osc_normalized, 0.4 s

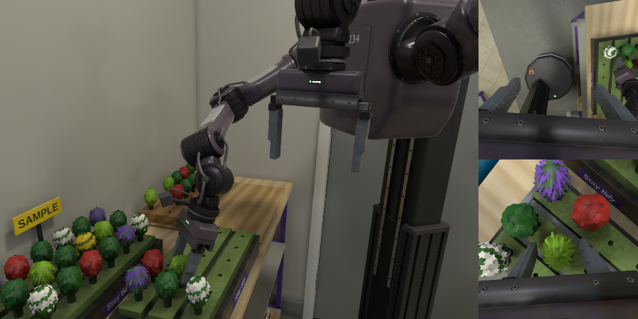R 510 45 114, 37 9 -92, 23 -97 0, 62. L 332 260 417, 0 0 -100, 72 -70 0, 110. Base. Camera 566 690 546, -26 -93 -28, -96 26 2

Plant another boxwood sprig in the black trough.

[-0.002, 0.003, 0.088, 0.000, 0.000, 0.000, -0.13, 0.000, 0.000, 0.000, 0.000, 0.000, 0.000, -1.00, 0.000, 0.000, 0.000]
